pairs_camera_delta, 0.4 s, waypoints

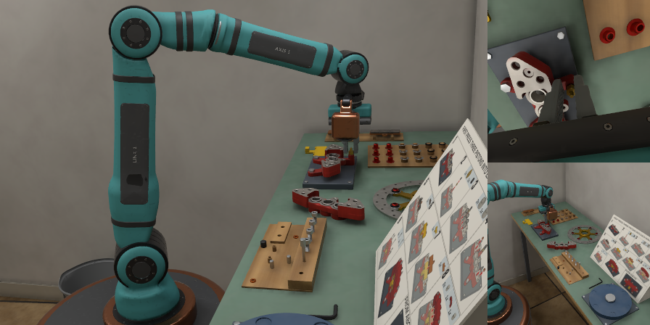R 296 -39 1408, 9 94 32, 96 0 -29, 16. Camera 505, -9 -94 -32

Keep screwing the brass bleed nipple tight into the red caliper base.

position x=-1 y=+5 z=-16 rotation rx=+0.0 ry=-0.1 rz=+0.1 grip=-1
